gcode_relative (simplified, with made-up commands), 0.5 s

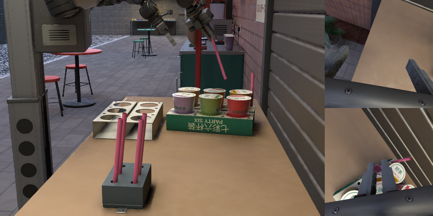R 655 100 353, 61 10 -79, 69 -56 46, 11. L 533 452 306, 61 -5 -79, -9 -100 0, 104. Base. Camera 252 -1611 469, 10 97 -24, 99 -11 0

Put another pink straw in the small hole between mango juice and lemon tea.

T1 G91 G1 X12.0 Y-2.9 Z-80.3 A-0.4 B-0.2 C1.0 S8.4
T2 G91 G1 X0.0 Y0.3 Z-0.1
